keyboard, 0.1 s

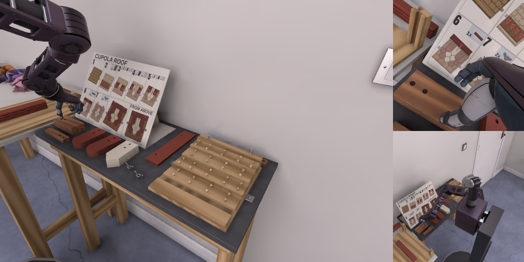R -475 404 782, -15 98 9, 52 0 86, 54, tips 13 7 105, 20 73 106, 5 73 105, -9 33 55, -18 33 50. Base. Camera 475, 3 50 87, 100 -6 0

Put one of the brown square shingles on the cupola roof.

> f4 z8
